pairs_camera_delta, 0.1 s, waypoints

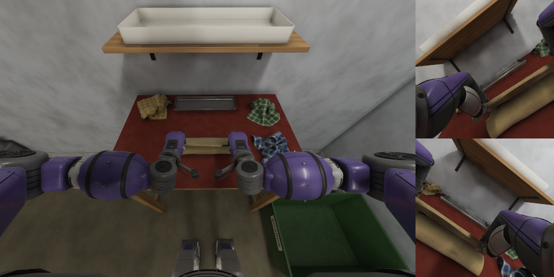R 95 24 572, 0 14 99, 0 -99 14, 0, tips 14 36 125, 19 51 126, 4 48 125, -13 47 121. L -102 23 572, 0 14 99, 0 99 -14, 0, tips 14 -38 125, 20 -51 126, 3 -49 125, -12 -47 121. Base. Head 0 54. Camera 567, 0 -58 -81

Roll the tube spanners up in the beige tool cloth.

R: position x=+0 y=+35 z=+17 rotation rx=-1.7 ry=-0.1 rz=+0.1 thumb thumb_x=+4 thumb_y=+21 thumb_z=-7 index index_x=+0 index_y=-13 index_z=-5 middle middle_x=+1 middle_y=-3 middle_z=-2 ring ring_x=+0 ring_y=+0 ring_z=+0 | L: position x=+0 y=+35 z=+18 rotation rx=-1.6 ry=+0.1 rz=-0.1 thumb thumb_x=+3 thumb_y=-21 thumb_z=-8 index index_x=-1 index_y=+13 index_z=-5 middle middle_x=+1 middle_y=+5 middle_z=-3 ring ring_x=+0 ring_y=-1 ring_z=+0 | base forward=+0 left=+0 turn_left=+0.0 | head pan=-0.6 tilt=-1.0
